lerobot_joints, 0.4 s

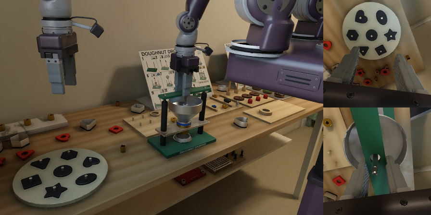R joints -47 36 28 92 -1 24 -29, 330 98 210, 0 -1 -100, -97 22 0, 32. L joints 40 34 22 83 0 42 1, 403 476 290, 0 0 -100, -65 76 0, 60. Torso joints 878. Base. Camera -169 740 480, 63 -68 -38, -72 -69 3
{"right_j1.pos": -46.9, "right_j2.pos": 36.2, "right_j3.pos": 27.7, "right_j4.pos": 92.4, "right_j5.pos": -0.8, "right_j6.pos": 23.9, "right_j7.pos": -29.4, "right_grip.pos": 34, "left_j1.pos": 39.7, "left_j2.pos": 33.9, "left_j3.pos": 21.6, "left_j4.pos": 82.8, "left_j5.pos": -0.4, "left_j6.pos": 41.5, "left_j7.pos": 0.7, "left_grip.pos": 64, "t1.pos": 877.6, "forward.pos": 0.0, "left.pos": 0.0, "turn_left.pos": 0.0}

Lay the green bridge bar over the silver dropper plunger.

{"right_j1.pos": -47.0, "right_j2.pos": 37.4, "right_j3.pos": 28.1, "right_j4.pos": 91.8, "right_j5.pos": -0.9, "right_j6.pos": 22.9, "right_j7.pos": -29.2, "right_grip.pos": 21, "left_j1.pos": 39.7, "left_j2.pos": 33.9, "left_j3.pos": 21.6, "left_j4.pos": 82.9, "left_j5.pos": -0.4, "left_j6.pos": 41.5, "left_j7.pos": 0.7, "left_grip.pos": 64, "t1.pos": 877.6, "forward.pos": 0.0, "left.pos": 0.0, "turn_left.pos": 0.0}
